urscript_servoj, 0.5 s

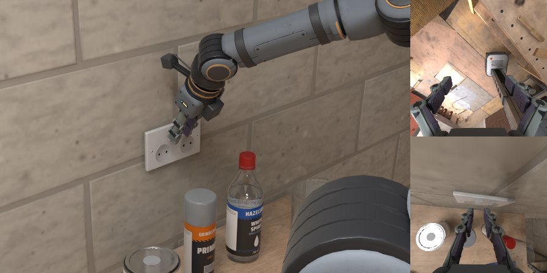R joints -31 123 77 95 -47 47, 542 -659 308, 30 -48 -82, -66 -73 18, 23. L joints 4 146 110 145 -77 11, 402 336 454, 0 0 -100, 0 -100 0, 106. Torso joints 837. Camera 463 577 850, 2 -91 -41, -100 -3 2
servoj([-0.5377, 2.1541, 1.3471, 1.6509, -0.8134, 0.8142]) # right
rq_move(201) # right
servoj([0.0646, 2.5466, 1.9185, 2.5323, -1.3476, 0.1971]) # left
rq_move(0) # left
set_torso([0.837])

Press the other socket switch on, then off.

servoj([-0.1722, 2.0308, 1.5455, 1.6769, -1.1925, 0.5642]) # right
rq_move(20) # right
servoj([0.0620, 2.5497, 1.9167, 2.5347, -1.3451, 0.1954]) # left
